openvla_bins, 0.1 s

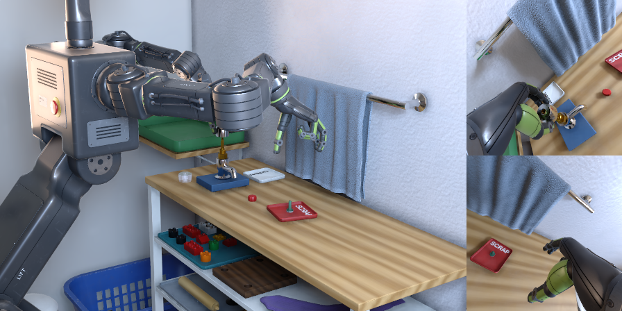R 158 -20 1730, -1 96 28, 96 -7 28, 93, tips 15 -7 124, 24 101 125, 7 101 126, -10 40 66, -22 39 60. L -32 -79 2104, 0 96 29, -91 11 -39, 33, tips 15 -22 124, 24 -70 125, 6 -69 125, -10 -43 56, -22 -42 51. Base. Camera 681, 0 -96 -28

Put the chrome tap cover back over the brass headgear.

128 128 128 128 128 128 245 128 128 128 128 128 128 128 128 128 128 128 128 128 128 128 128 132 129 128 128 128 47 128 128 128 128 128 128 128 128 128 128 128 128 128 128 128 128 128 128
